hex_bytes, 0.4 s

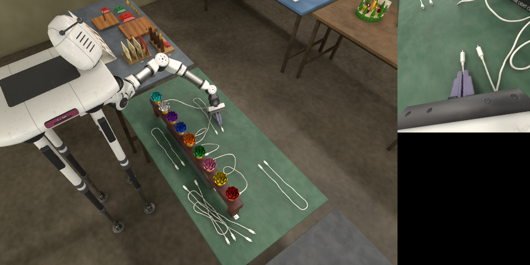R 110 1432 1069, 26 70 -67, -93 0 -36, 2. Base. Camera 2248, -2 82 57, 100 2 0

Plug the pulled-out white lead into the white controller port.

7FD805801800800800BD9800800800
